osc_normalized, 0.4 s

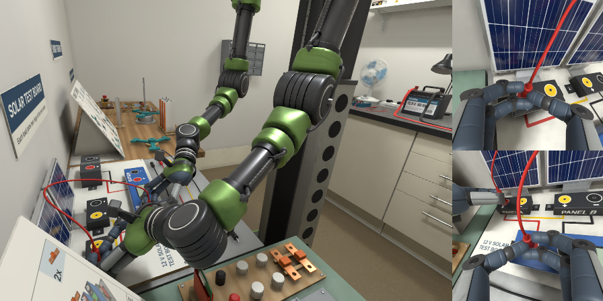R 523 135 59, 73 32 -60, 27 -95 -18, 0, tips 0 -7 129, 12 13 131, -12 -2 127. L 641 236 55, 73 -34 -59, -32 -94 14, 0, tips 0 7 128, 12 -12 131, -12 2 127. Base. Camera 608 632 421, -46 -80 -37, -88 47 8

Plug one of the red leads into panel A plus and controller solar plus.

[-0.003, 0.002, -0.042, 0.000, 0.000, 0.000, 0.99, 0.000, 0.000, 0.000, 0.000, 0.000, 0.000, 0.000, 0.000, 0.000, 0.000, -0.003, -0.040, 0.000, 0.000, 0.000, 1.00, 0.000, 0.000, 0.000, 0.000, 0.000, 0.000, 0.000, 0.000, 0.000, 0.000, 0.000, 0.000]
